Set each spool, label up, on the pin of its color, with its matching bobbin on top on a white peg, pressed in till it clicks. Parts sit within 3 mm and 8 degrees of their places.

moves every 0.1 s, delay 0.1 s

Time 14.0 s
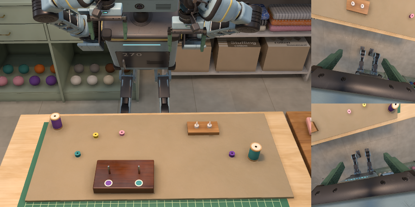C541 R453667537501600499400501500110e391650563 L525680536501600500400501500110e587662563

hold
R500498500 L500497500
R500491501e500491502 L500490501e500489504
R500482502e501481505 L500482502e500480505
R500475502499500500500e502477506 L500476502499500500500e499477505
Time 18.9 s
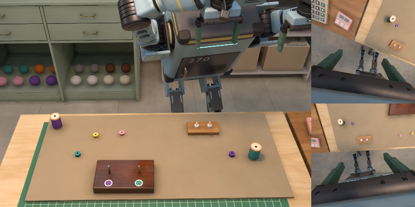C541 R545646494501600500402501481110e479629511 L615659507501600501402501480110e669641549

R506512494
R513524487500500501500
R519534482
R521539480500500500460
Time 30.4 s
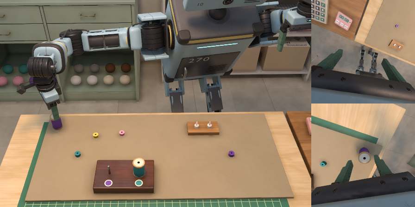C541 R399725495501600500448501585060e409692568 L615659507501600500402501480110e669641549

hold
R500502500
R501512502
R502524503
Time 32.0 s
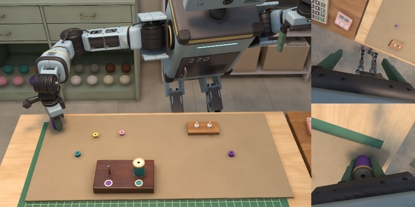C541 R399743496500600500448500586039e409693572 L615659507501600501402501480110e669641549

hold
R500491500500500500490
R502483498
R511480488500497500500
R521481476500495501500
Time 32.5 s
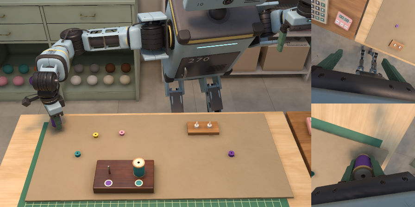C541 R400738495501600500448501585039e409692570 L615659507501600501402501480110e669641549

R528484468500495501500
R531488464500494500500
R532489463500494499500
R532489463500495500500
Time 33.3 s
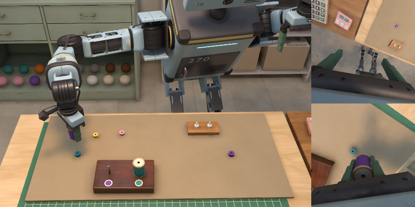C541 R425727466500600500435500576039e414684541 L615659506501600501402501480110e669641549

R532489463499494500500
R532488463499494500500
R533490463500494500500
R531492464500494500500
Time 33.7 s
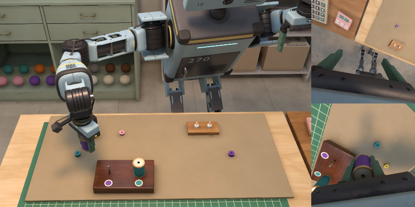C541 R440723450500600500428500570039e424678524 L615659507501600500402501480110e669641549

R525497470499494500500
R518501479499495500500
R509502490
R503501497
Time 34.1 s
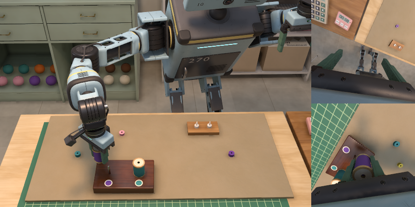C541 R452721436500600500422500563039e435676510 L615659506501600501402501480110e669641549

hold
hold
R507501496
R514503493
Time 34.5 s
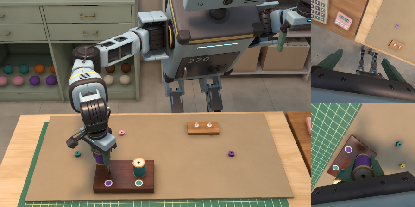C541 R453721436500600500422500563039e435676511 L615659507501600500402501480110e669641549

R514507494
R508510496
R503511499
R501512500e500501501
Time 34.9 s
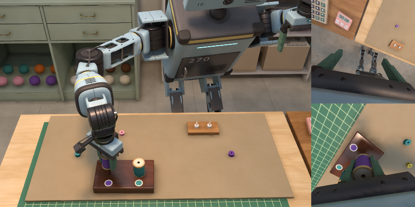C541 R458725434500600500422500563039e438677508 L615659506501600501402501480110e669641549

R500518500
R500522500
R499520500
R500513500
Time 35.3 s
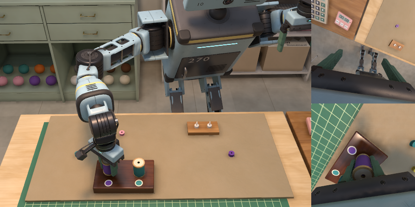C541 R458733434500600500422500563039e438679508 L615659506501600501402501480110e669641549

R500507500
hold
hold
hold
R500500500500500500517
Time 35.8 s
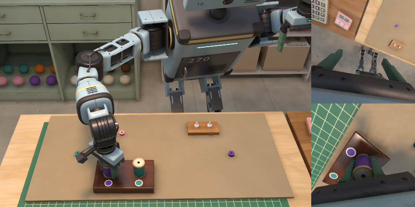C541 R458735434500600500422500563039e438680508 L615659507501600500402501480110e669641549

hold
hold
R500500500
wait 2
R500484500
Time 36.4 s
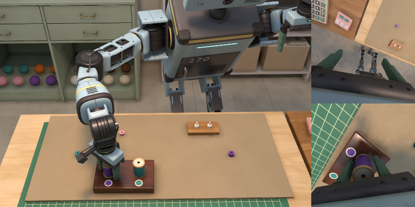C541 R458735434500600500422500563056e438680508 L615659507501600501402501480110e669641549

R500467500500500501500
R501455500
R503452502
R515463510
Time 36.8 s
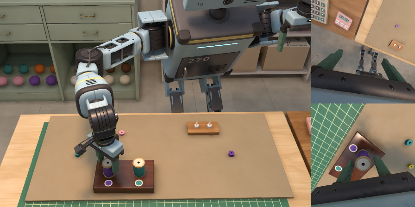C541 R458723434500600500422500563056e439676508 L615659507501600501402501480110e669641549

R528481520500500500480e494489508
R537496528
R541504531
R543508532
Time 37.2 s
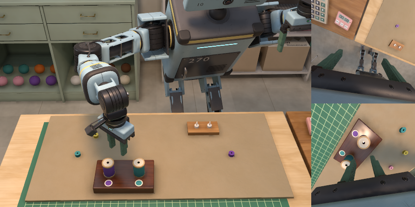C541 R469713442499600499422500563036e437671510 L615659507501600501402501480110e669641549

R543510532
R544510532
R544510532501500499500
R544509532e507497494
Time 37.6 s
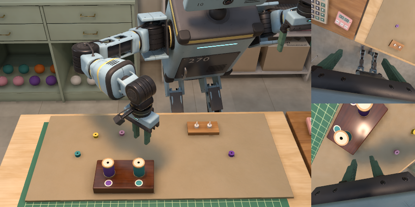C541 R490717458499600499422500563036e436673511 L615659507501600501402501480110e669641549

R543509532e510495492
R543509532e514495489
R543509532
R543509532
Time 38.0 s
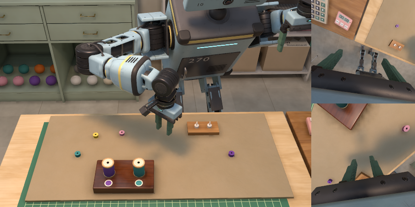C541 R509721472499600500422500563036e442670506 L615659507501600501402501480110e669641549

R543509532
R543510531
R541511530e530496483
R533512524e527497486
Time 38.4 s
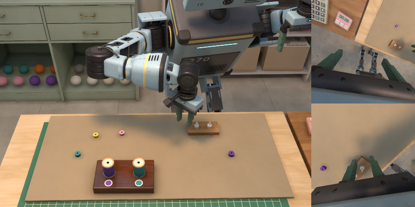C541 R525725484499600500422500563036e451670500 L615659507501600501402501480110e669641549

R522511517e520501490
R511507509e510502495
hold
R500500500
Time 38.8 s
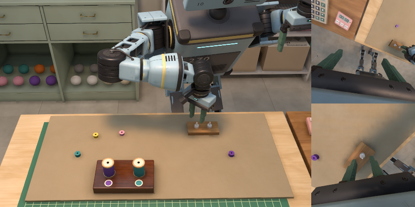C541 R536729492499600500422500563036e460670496 L615659506501600501402501480110e669641549

hold
R500502500
R501513499
R501523498
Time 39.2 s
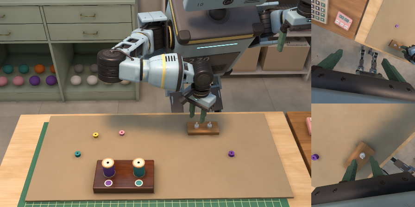C541 R536730492500600500422500563036e460671495 L615659507501600500402501480110e669641549

R501522498
R500516499
R500509500
hold
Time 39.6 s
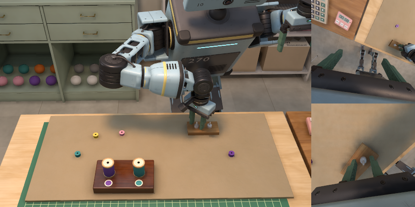C541 R536738492500600500422500563036e460675494 L615659506501600501402501480110e669641549

hold
R500499500500500500474
hold
R500500500
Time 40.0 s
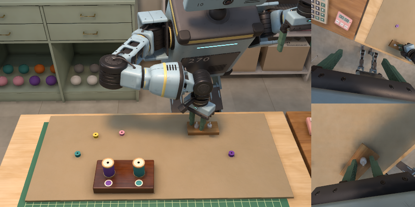C541 R536739492500600500422500563020e460675494 L615659507501600501402501480110e669641549

hold
hold
hold
R500492500500500500492
R498482498
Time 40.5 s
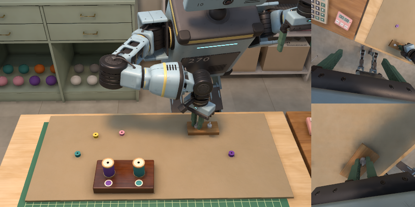C541 R536738492500600500422500563017e460675494 L615659507501600501402501480110e669641549

R491476490e493487506
R483475481e484487510
R474479472
R468484466
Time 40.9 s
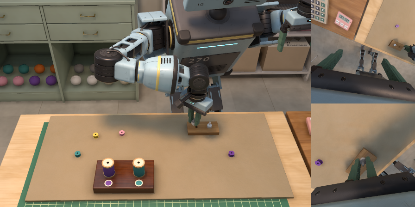C541 R529727484500600500422500563017e454670498 L615659507501600501402501480110e669641549

R467487463
R467490463
R466491463e488499508
R466490463
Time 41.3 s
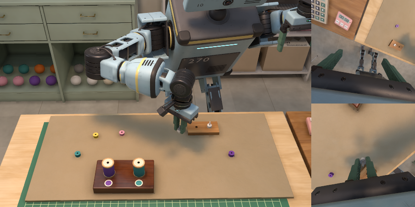C541 R514722467500600500422500563017e446671503 L615659507501600501402501480110e669641549

R466490463
R466491463
R466490463
R466490464
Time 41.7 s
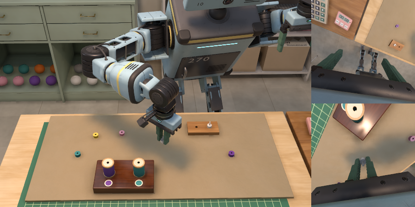C541 R501718453500600500422500563017e445671504 L615659506501600501402501480110e669641549

R466490463
R468492464e509495495
R474497471
R481501480
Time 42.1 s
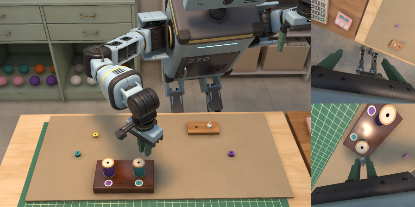C541 R487714437501600501422500563017e447670502 L615659506501600501402501480110e669641549

R491503489
hold
R500500500
hold
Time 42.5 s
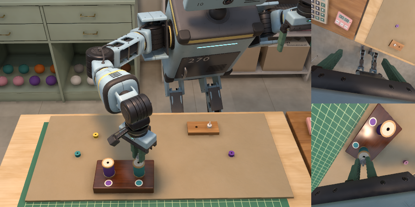C541 R483715433500600500422500563017e449671501 L615659507501600501402501480110e669641549

hold
R499502501
R499505502
R499508501
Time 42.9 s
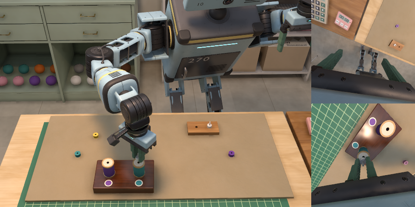C541 R483716434500600500422500563017e448671501 L615659507501600501402501480110e669641549

R500508500
R500508500
R500509500
R500511500
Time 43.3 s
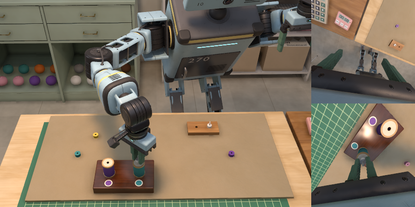C541 R483719434500600500422500563017e448672502 L615659507501600500402501480110e669641549

R500512500
R500511500
R499508500
R499501500
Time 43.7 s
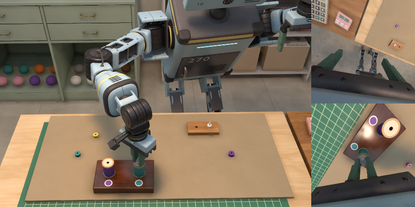C541 R483721434500600499422500563017e447673502 L615659507501600500402501480110e669641549

R500495500
R500494500
hold
hold
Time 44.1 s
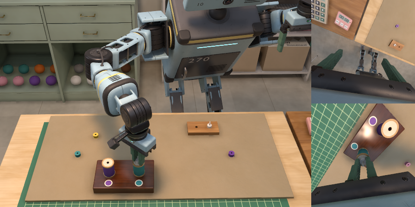C541 R483719434500600500422500563017e448673501 L615659507501600501402501480110e669641549

hold
R500503500
R500505500500500500517
hold
R500501500
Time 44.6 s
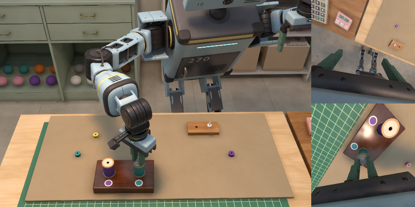C541 R483720434500600500422500563033e447673501 L615659507501600501402501480110e669641549

hold
hold
hold
R500491500
R503483502
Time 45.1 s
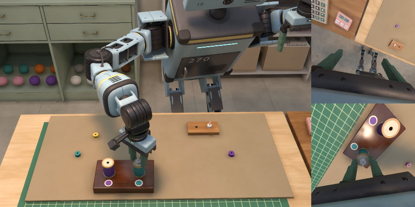C541 R483720434500600500422500563034e447673501 L615659506501600501402501480110e669641549

R516485513
R530495526500500500503
R537502533e495497504
R539505535e498497502
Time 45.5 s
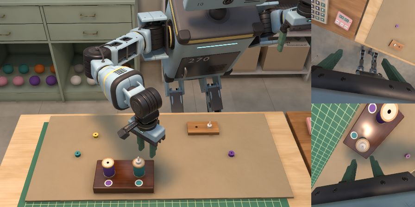C541 R494716443500600499422500563037e446671503 L615659507501600501402501480110e669641549

R540507536e502498499
R541508536e505498497
R541508536
R541508535
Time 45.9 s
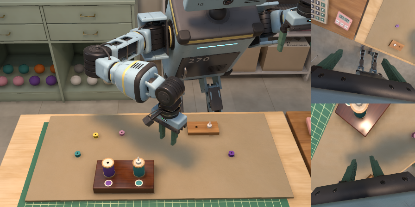C541 R512719459500600499422500563037e448670502 L615659507501600500402501480110e669641549

R541509535
R541508535
R540508536e523495489
R541508536e527495488
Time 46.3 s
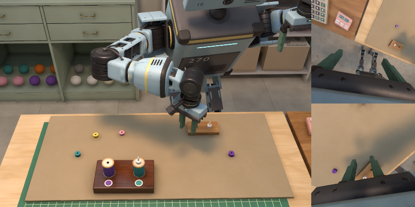C541 R527722473500600500422500563037e454670499 L615659506501600501402501480110e669641549

R540508535e530495488
R539509533
R531511527
R521512519
